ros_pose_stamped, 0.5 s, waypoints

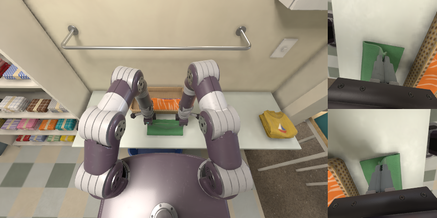R 403 -116 72, -1 0 -100, -100 0 1, 4. L 410 94 73, 1 0 -100, 100 0 1, 4. Base. Head 0 57. Camera 13 0 874, 54 0 -84, 0 -100 0
right_pose: {position: {x: 0.4033, y: -0.1164, z: 0.0718}, orientation: {x: 0.706, y: -0.709, z: -0.002, w: 0.004}}
right_gripper: {position: 0.0041}
left_pose: {position: {x: 0.4101, y: 0.0941, z: 0.0726}, orientation: {x: 0.707, y: 0.707, z: 0.003, w: 0.003}}
left_gripper: {position: 0.0041}
base: {forward: 0.0000, left: 0.0000, turn_left: 0.000}
head: {pan: 0.002, tilt: 1.001}

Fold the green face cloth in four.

right_pose: {position: {x: 0.4323, y: -0.1083, z: 0.0516}, orientation: {x: 0.706, y: -0.708, z: -0.002, w: 0.005}}
left_pose: {position: {x: 0.4326, y: 0.1002, z: 0.0527}, orientation: {x: 0.707, y: 0.707, z: 0.002, w: 0.002}}
left_gripper: {position: 0.0040}
base: {forward: 0.0000, left: 0.0003, turn_left: 0.000}
